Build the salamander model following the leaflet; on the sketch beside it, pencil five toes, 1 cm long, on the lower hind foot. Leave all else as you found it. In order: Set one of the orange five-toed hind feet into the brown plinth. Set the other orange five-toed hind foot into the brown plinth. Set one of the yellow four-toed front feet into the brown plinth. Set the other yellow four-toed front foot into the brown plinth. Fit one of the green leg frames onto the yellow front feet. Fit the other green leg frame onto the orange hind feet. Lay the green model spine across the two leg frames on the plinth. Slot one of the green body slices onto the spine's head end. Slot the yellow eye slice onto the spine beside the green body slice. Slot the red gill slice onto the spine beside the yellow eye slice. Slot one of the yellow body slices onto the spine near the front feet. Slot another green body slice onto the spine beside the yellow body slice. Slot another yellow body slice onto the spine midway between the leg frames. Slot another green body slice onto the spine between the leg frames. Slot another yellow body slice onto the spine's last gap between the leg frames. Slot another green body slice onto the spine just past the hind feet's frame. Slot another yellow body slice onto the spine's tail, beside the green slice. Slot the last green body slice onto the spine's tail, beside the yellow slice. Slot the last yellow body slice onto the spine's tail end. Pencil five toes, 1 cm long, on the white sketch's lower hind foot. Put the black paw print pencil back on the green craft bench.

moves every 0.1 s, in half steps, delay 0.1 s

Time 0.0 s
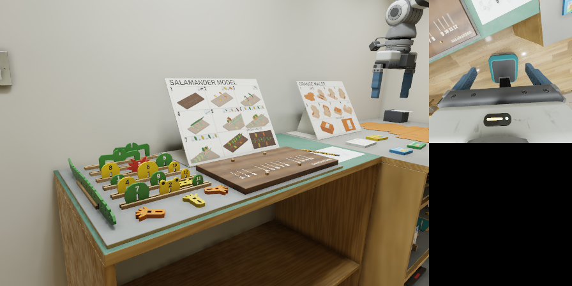C514 R633516464500600499593500536110e665411389

hold
B500500502
B500500507
B500500516
B500500527
R500500498 B500500538
R498500499 B500501548
B500501558
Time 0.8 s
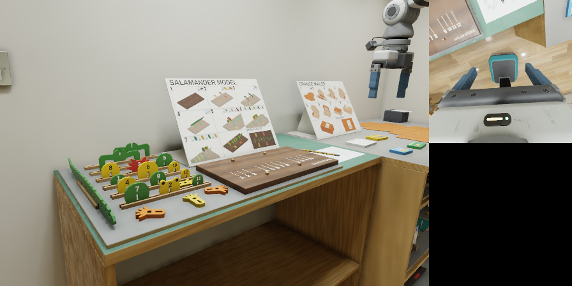C514 R628516461500600499592500540110e663411388

B501501567
B501502575
R498500500 B501503584
R498500500 B500503593
B501505599
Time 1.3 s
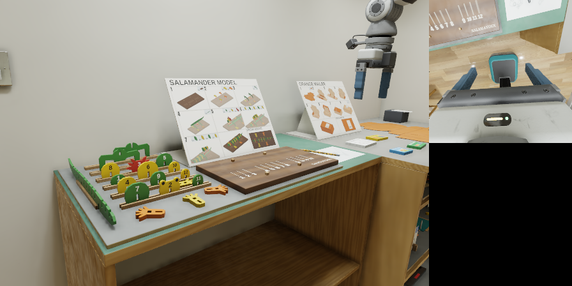C514 R609516450500600499583500556110e657411384

R498502499 B501507605
R496502499 B500506607
B500508611
B502512610
B500510611
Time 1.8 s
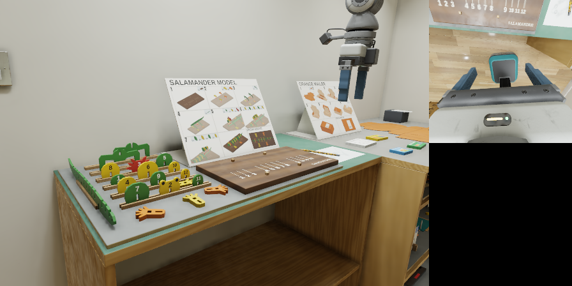C514 R584515426500600500563500577110e647411377

R502500500500498500500 B498509616
B502516610
B506520600
B501513589
R519492512 B502514595
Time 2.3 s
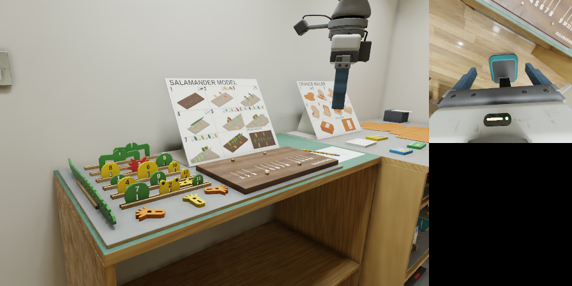C514 R562517388502600500532499595110e641411365

B504521585
B502519586
B502517588
B505522579
B505524564
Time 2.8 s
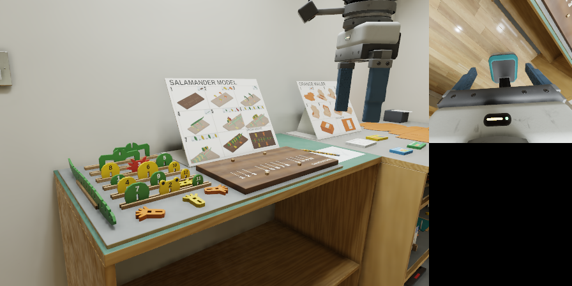C514 R559515355500600499502501600110e638411353

R493506498 B501519557
B503521558
R500500498500502500500 B504526541
R489508488 B501523532
B500522532
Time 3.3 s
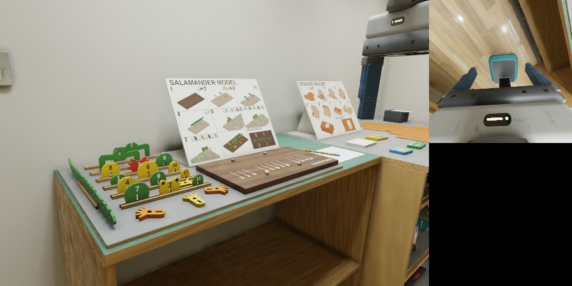C514 R557517329501600501485499599110e637411346

B499524527
B498525522
B498524518
B501525513
B508526513
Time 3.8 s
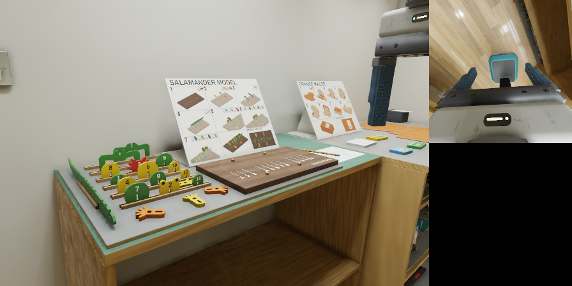C514 R559516324501600500478500598110e636411343

R497502497 B518525515
B529525515
B537524519
B541524524
B542524529
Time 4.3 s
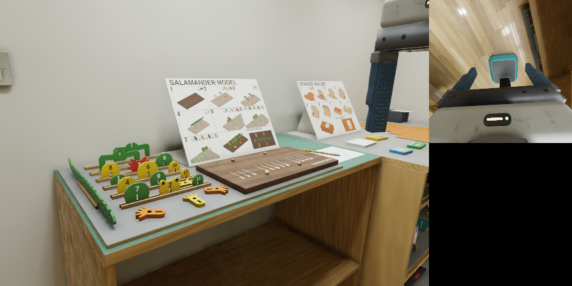C514 R548516307501600500469500595110e622411335

B541524530
B536525527
B527525519
B516526508
R503498503
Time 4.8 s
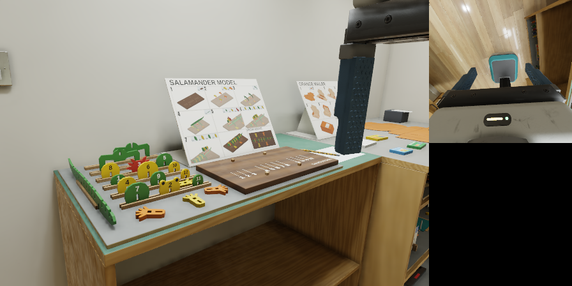C514 R535516288501600501458500591110e607411325

hold
hold
hold
hold
hold
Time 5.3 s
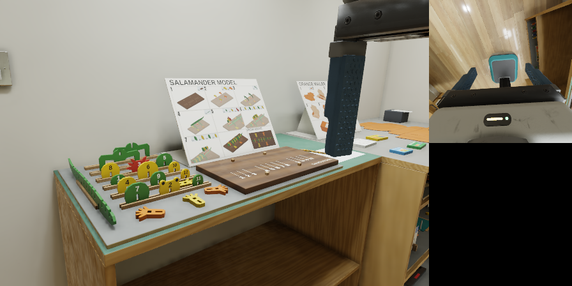C514 R533516289501600501459500591110e606411325

hold
hold
hold
B500500499
B501500495
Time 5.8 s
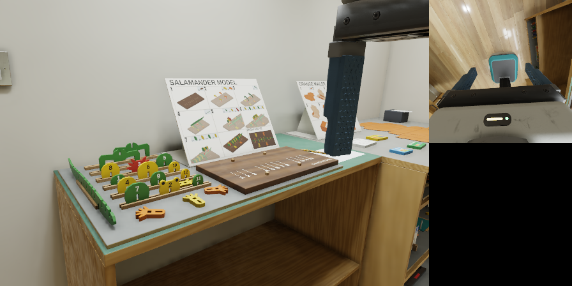C514 R533516289501600500459500591110e605411325

B501500490
B502500481
B505500467
B508499455
R497502503 B511499442
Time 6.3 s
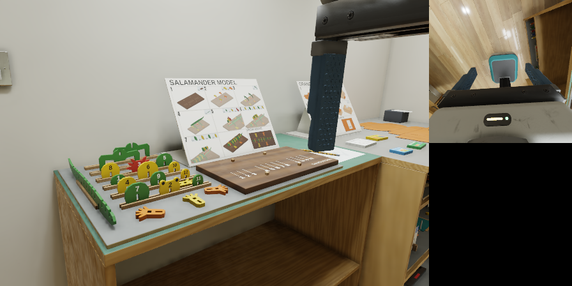C514 R528516293501600500463500593110e602411326

B513498430
B516497420
B519496411
R499500502 B521495404
B522495397
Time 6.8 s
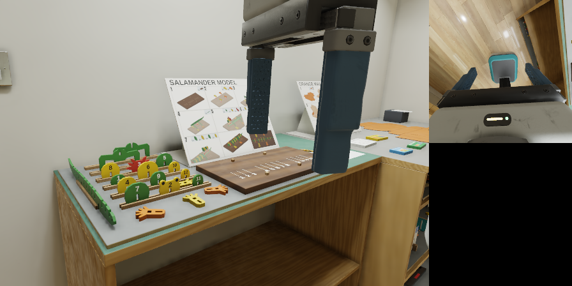C514 R514516312501600500480500598110e591411331

B524492392
R499500502500502500500 B525491389
B525491388
B523490389
B525486395
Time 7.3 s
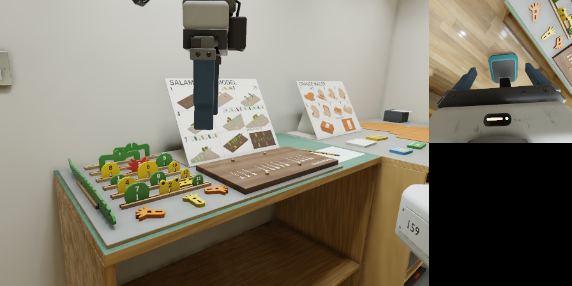C514 R499516349501600500513500599110e578411343

R499502502 B526483400
B525484399
B524482401
B526477412
B524477417
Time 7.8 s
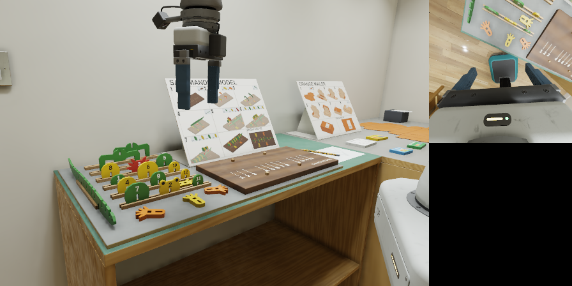C514 R495515390500600500544499590110e568411361

B519480420
B519475432
B518470443
R498504511 B514472441
B512470445
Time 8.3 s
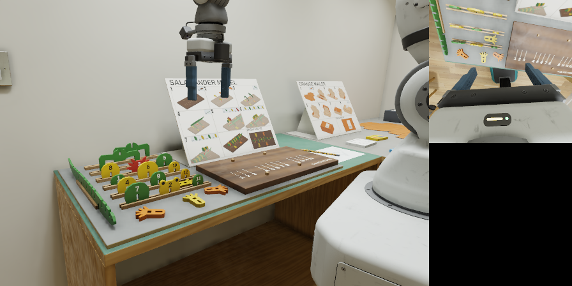C514 R501517427501600499567500574110e562411375

B512466459
R500504508 B508466461
R500500498500498500500 B505466466
B504463479
B502462490
